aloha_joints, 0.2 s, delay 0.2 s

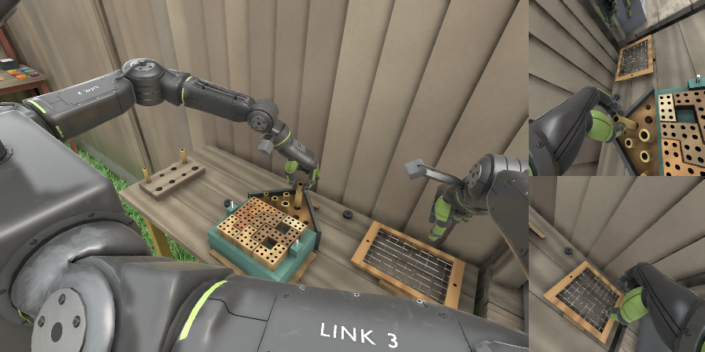R joints -48 114 36 88 104 -41 4, 541 -436 190, -1 0 -100, 99 16 -1, 24, tips 15 20 124, 15 74 126, 6 44 74, -10 40 66, -22 39 59. L joints 97 6 -106 75 94 -40 11, 532 -122 143, 1 0 -100, -51 86 -1, 11, tips 15 -33 124, 24 -58 125, 6 -60 125, -10 -43 56, -22 -41 51. Torso joints 447. Base. Camera 35 -377 593, 63 48 -60, 61 -79 1
[1.692, 0.108, -1.843, 1.309, 1.634, -0.706, 0.190, 0.11, 0.015, -0.033, 0.124, 0.024, -0.058, 0.125, 0.006, -0.060, 0.125, -0.010, -0.043, 0.056, -0.022, -0.041, 0.051, -0.832, 1.987, 0.631, 1.527, 1.821, -0.708, 0.062, 0.25, 0.015, 0.020, 0.124, 0.015, 0.074, 0.126, 0.006, 0.044, 0.074, -0.010, 0.040, 0.066, -0.022, 0.039, 0.059, 0.447, 0.000, 0.000, 0.000]

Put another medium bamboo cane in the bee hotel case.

[1.685, 0.112, -1.869, 1.337, 1.569, -0.663, 0.245, 0.00, 0.016, -0.044, 0.121, 0.023, -0.052, 0.123, 0.006, -0.054, 0.122, -0.011, -0.042, 0.056, -0.021, -0.041, 0.051, -0.832, 1.987, 0.631, 1.527, 1.822, -0.707, 0.061, 0.25, 0.016, 0.019, 0.124, 0.015, 0.074, 0.126, 0.006, 0.044, 0.074, -0.010, 0.040, 0.066, -0.021, 0.039, 0.059, 0.447, 0.000, 0.000, 0.000]
